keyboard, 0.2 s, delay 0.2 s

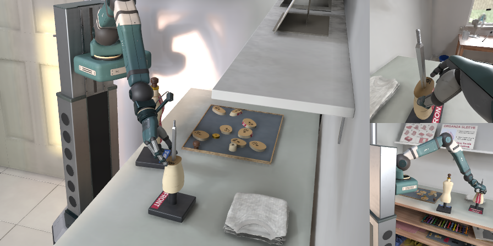R -27 672 1207, 62 75 -23, -34 -1 -94, 41, tips 15 8 125, 15 84 125, 6 44 74. Base. Camera 861, 1 42 91, 100 -3 0

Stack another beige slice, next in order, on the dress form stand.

> a1 r3 w19 x9 thumb 0 -1 0 index 0 -3 0
